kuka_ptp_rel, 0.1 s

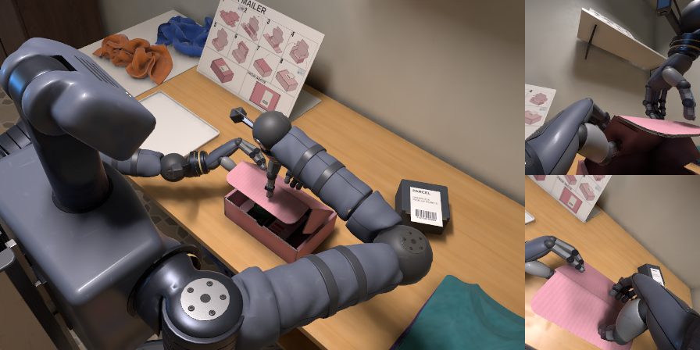R joints 83 25 -79 116 62 -99 84, 453 -22 974, -21 -1 -98, 98 4 -21, 54, tips 15 12 125, 21 81 125, 4 81 125, -12 82 121, -27 84 109. L joints 14 49 -48 112 63 19 20, 497 81 925, 40 -87 -29, -70 -8 -71, 5, tips 15 -28 124, 20 -49 125, 4 -48 126, -12 -49 120, -27 -50 108. Torso joints 666. Base. Camera -92 -463 1752, 51 46 -73, 70 -71 4

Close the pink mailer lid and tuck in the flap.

R: PTP_REL {A1 0.02, A2 -0.01, A3 0.01, A4 0.09, A5 0.00, A6 -0.06, A7 0.09}
R: GRIP(54.1)
L: PTP_REL {A1 0.28, A2 0.73, A3 -0.45, A4 0.19, A5 -0.29, A6 0.26, A7 0.68}
L: GRIP(10.5)
L: SET_thumb({thumb_x 0.3, thumb_y 1.9, thumb_z -0.5})
L: SET_index({index_x 0.7, index_y -2.8, index_z 0.2})
L: SET_middle({middle_x 0.7, middle_y -3.0, middle_z -0.4})
L: SET_ring({ring_x 0.1, ring_y -0.9, ring_z -0.5})
